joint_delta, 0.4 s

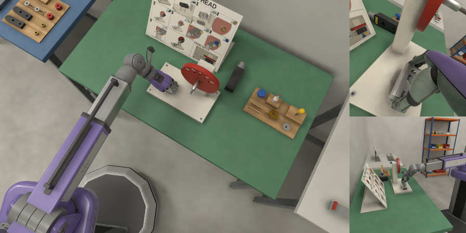R joints 19 86 153 -38 -79 106, 660 -331 69, 23 -8 -97, -42 -91 -3, 82, tips 15 -3 123, 24 94 122, 6 92 122, -7 29 64, -17 31 56. Torso joints 669. Base. Camera 181 -433 1201, 27 4 -96, 12 -99 -1

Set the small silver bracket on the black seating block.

R499529497503477483512t500495499i499510498m500513501r499501507l500500510 B500500500
